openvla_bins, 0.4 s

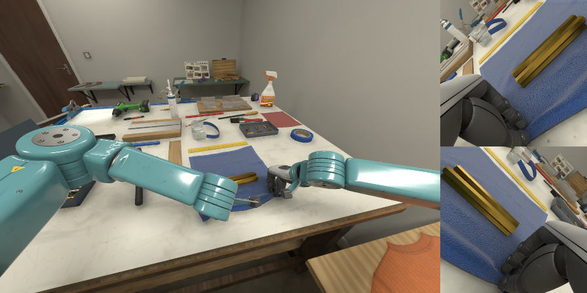R 186 154 512, 0 81 58, -27 -56 78, 4, tips 14 35 125, 21 53 126, 4 54 125. L -20 188 464, 1 82 58, 27 56 -79, 3, tips 15 -33 125, 21 -50 126, 4 -52 125. Base. Head 0 35. Camera 439, 0 -82 -58

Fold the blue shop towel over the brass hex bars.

128 128 128 128 128 128 0 128 135 126 128 124 127 128 125 127 128 127 128 129 127 129 0 130 115 124 127 139 124 128 132 126 128 128 128 128 128
